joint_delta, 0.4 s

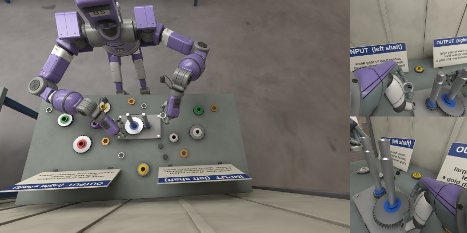R joints 106 41 -69 105 -113 57 -122, 577 -17 58, -12 47 -87, 97 25 0, 29, tips 16 17 107, 16 77 108, 6 43 74, -10 40 66. L joints 113 61 -57 104 83 -67 51, 587 189 172, 0 -49 -87, -100 1 -1, 16, tips 17 -25 107, 17 -67 108, 6 -45 63, -10 -43 55. Torso joints 277. Base. Camera 874 152 944, -33 12 -93, 19 98 6

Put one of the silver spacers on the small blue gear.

R500500500500500500500499t500500500i501500500m500500500r500500500 L570405513417589429395485t500492496i502511495m500501500r500500500 B500500500
